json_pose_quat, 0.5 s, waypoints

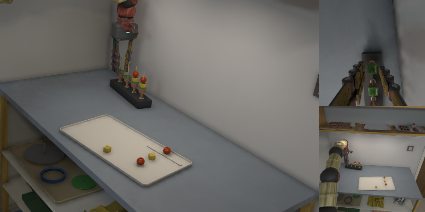R 781 338 92, 0 1 -100, 99 12 0, 33. Base. Camera 122 -1260 691, 43 81 -40, 90 -42 12
{"arm": {"position": [0.781, 0.338, 0.092], "rotation": [0.002, -0.663, -0.749, -0.003], "gripper": 0.033}, "base": [0.000, 0.000, 0.000]}

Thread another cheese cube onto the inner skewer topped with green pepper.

{"arm": {"position": [0.776, 0.340, 0.167], "rotation": [0.002, -0.670, -0.743, -0.006]}}
